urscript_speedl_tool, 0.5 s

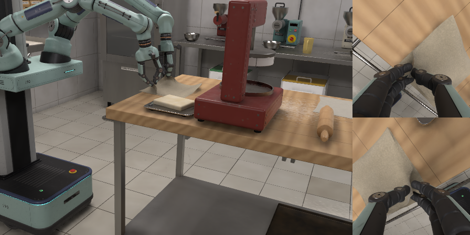R -100 448 1814, 19 98 8, -89 21 -40, 0, tips 0 -13 177, 15 9 180, -15 7 179. L -27 447 1991, 9 98 -19, 41 -21 -89, 0, tips 0 8 177, 15 -6 179, -15 -4 177. Camera 1384, 2 33 94, 100 -5 0

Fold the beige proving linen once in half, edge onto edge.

speedl(in_tool([0.034, -0.033, -0.067, 0.45, -0.04, 0.34]), a=5) # right
rq_move(255) # right
set_thumb([0.000, 0.000, 0.000]) # right
set_index([0.000, 0.000, 0.000]) # right
set_middle([0.000, 0.000, 0.000]) # right
speedl(in_tool([0.040, 0.061, -0.060, -0.46, -0.12, -0.11]), a=5) # left
rq_move(255) # left
set_thumb([0.000, 0.000, 0.000]) # left
set_index([0.000, 0.000, 0.000]) # left
set_middle([0.000, 0.000, 0.000]) # left
